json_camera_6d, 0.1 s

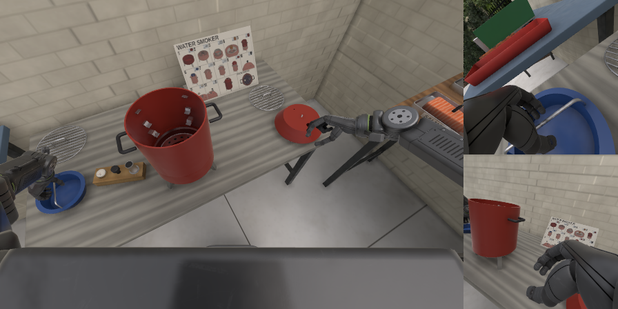R 258 -51 584, -55 57 62, -56 -79 23, 25, tips 13 20 104, 20 58 106, 6 58 105, -9 34 56, -18 33 50. L -688 127 721, -1 37 93, 87 -45 19, 35, tips 13 -15 104, 18 -63 105, 3 -63 105, -10 -64 102, -23 -65 92. Base. Head 0 59. Camera 756, 0 -51 -86
{"right": {"position": [0.258, -0.051, 0.584], "rotation": [-0.620, 0.222, -0.752, -0.564, -0.793, 0.231], "gripper": 0.025, "thumb": [0.013, 0.020, 0.104], "index": [0.020, 0.058, 0.106], "middle": [0.006, 0.058, 0.105], "ring": [-0.009, 0.034, 0.056], "little": [-0.018, 0.033, 0.050]}, "left": {"position": [-0.688, 0.127, 0.721], "rotation": [-0.491, -0.809, 0.322, 0.871, -0.453, 0.190], "gripper": 0.035, "thumb": [0.013, -0.015, 0.104], "index": [0.018, -0.063, 0.105], "middle": [0.003, -0.063, 0.105], "ring": [-0.010, -0.064, 0.102], "little": [-0.023, -0.065, 0.092]}, "base": [0.000, 0.000, 0.000], "head": [0.002, 1.030]}

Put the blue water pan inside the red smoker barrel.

{"right": {"position": [0.259, -0.051, 0.584], "rotation": [-0.620, 0.224, -0.752, -0.566, -0.792, 0.230], "gripper": 0.025, "thumb": [0.013, 0.020, 0.104], "index": [0.020, 0.058, 0.106], "middle": [0.006, 0.059, 0.105], "ring": [-0.009, 0.034, 0.056], "little": [-0.018, 0.033, 0.050]}, "left": {"position": [-0.688, 0.127, 0.721], "rotation": [-0.491, -0.809, 0.322, 0.871, -0.453, 0.190], "gripper": 0.028, "thumb": [0.013, -0.020, 0.104], "index": [0.018, -0.059, 0.105], "middle": [0.003, -0.059, 0.105], "ring": [-0.010, -0.059, 0.102], "little": [-0.023, -0.060, 0.092]}, "base": [0.000, 0.000, 0.000], "head": [-0.001, 1.031]}
